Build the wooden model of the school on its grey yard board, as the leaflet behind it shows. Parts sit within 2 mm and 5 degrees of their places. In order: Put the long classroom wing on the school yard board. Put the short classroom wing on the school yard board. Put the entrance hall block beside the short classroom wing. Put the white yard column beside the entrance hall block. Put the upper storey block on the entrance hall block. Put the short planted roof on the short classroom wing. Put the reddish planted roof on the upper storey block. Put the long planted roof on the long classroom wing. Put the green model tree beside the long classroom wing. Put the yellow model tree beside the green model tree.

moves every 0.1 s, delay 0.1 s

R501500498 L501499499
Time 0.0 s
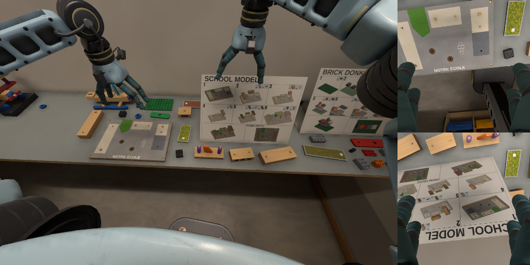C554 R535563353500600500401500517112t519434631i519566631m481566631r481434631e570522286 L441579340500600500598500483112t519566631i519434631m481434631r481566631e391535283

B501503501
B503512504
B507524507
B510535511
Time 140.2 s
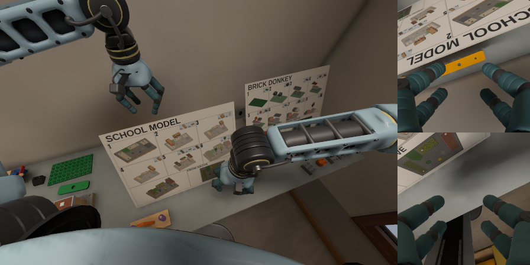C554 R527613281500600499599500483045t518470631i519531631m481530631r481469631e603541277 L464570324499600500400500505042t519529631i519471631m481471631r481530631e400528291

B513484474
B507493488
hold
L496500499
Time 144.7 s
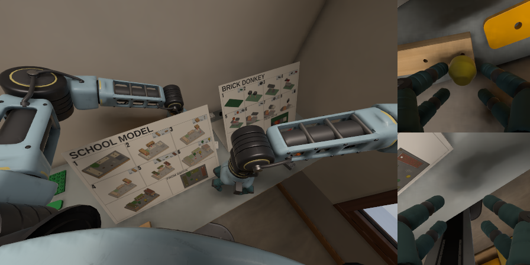C554 R527613282500600500599500483045t518470631i519531631m481530631r481469631e601541279 L480631360499595531400500498033t519525631i519475631m481475631r481525631e419548307

Lt500496498i500508498m500506498r500494498
Lt500494497i500515496m500510496r500491497
Lt500490496i500520493m500514494r500487494
Li500518494r500489496
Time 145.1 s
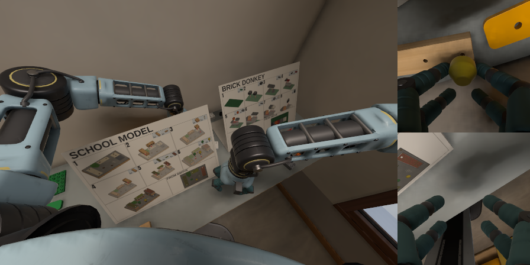C554 R527613282500600500599500483045t518470631i519531631m481530631r481469631e601541279 L480631360499595531400500498025t519520631i519479631m481486629r481515629e419548307

Lt500488496i500518494m500508497r500492497
hold
Lm500502500
hold
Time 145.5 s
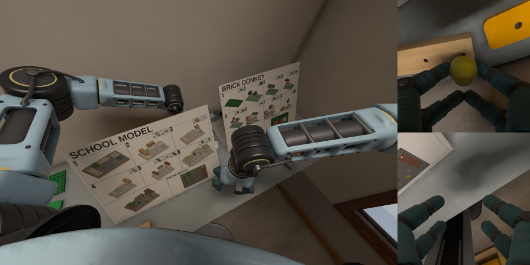C554 R527613282500600500599500483045t518470631i519531631m481530631r481469631e601541279 L480631360499595531400500498024t519520630i519479631m481494626r481507626e419548307

hold
L500491499
L500480499
L500461499e493483496
L500444498e492474494
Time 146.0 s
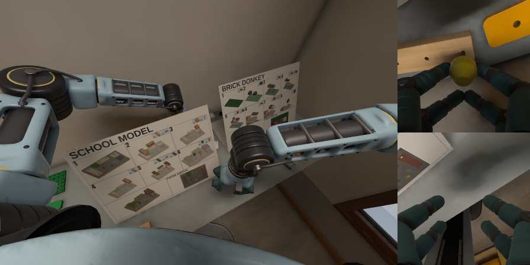C554 R527613282500600500599500483045t518470631i519531631m481530631r481469631e601541279 L479628360499595531400500498024t519520630i519479631m481494627r481507627e418546307

L500430499e493469493
L500423498
L501419499
L500418498
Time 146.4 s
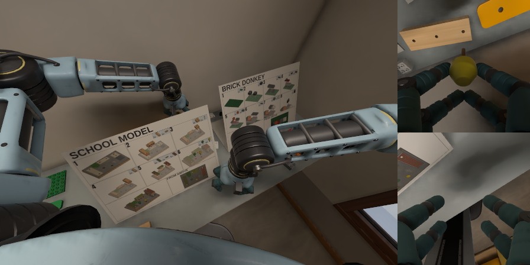C554 R527613282500600500599500483045t518470631i519531631m481530631r481469631e601541279 L479606360499595532400500499024t519520630i519479631m481494627r481507627e415536304

L500417499499501500500
L500418496499505500500
L500422486497517500500e497475489
L501430472495532501500
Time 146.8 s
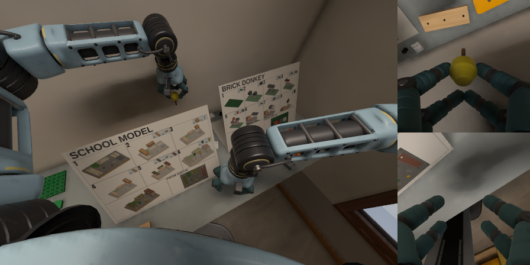C554 R527613282500600500599500483045t518470631i519531631m481530631r481469631e601541279 L479579360501595531400500502024t519520630i519479631m481494627r481507627e414527301

L501449453493546502500
L501470436492556504500
L502487427492561505500
L502495424492563507500
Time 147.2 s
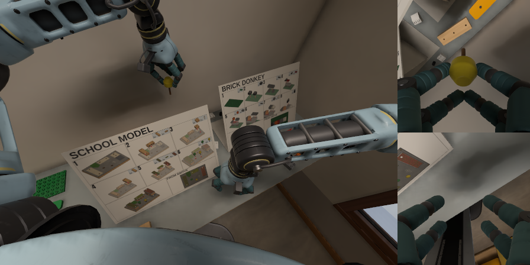C554 R527613282500600500599500483045t518470631i519531631m481530631r481469631e601541279 L480563344512597521413499550024t519520630i519479631m481494627r481507627e407525296

L502498424493564508500t500490497i500519493e488503492
L500499427494565509500e493501495
L487499441495565510500e490503493
L471499462497563510500
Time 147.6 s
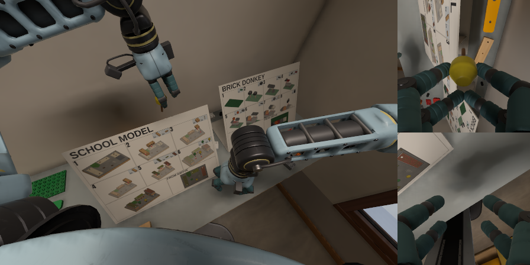C554 R527613282500600500599500483045t518470631i519531631m481530631r481469631e602541279 L480562320512599506468498595024t519520631i519479631m481494627r481507627e403526293

L459499495498558510500
L455499522500550508500
L462500532500537506500
L473500528501525505500
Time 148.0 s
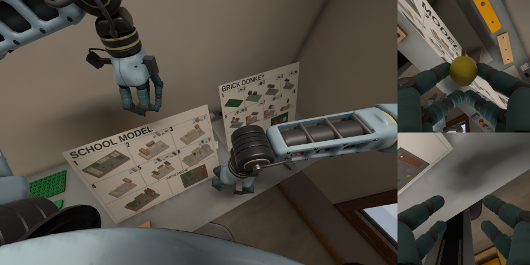C554 R527613282500600500599500483045t518470631i519531631m481530631r481469631e602541279 L468562319504600500531499595024t519520631i519479631m481494627r481507627e399530291

L485500516
L494500507501506502500
hold
hold
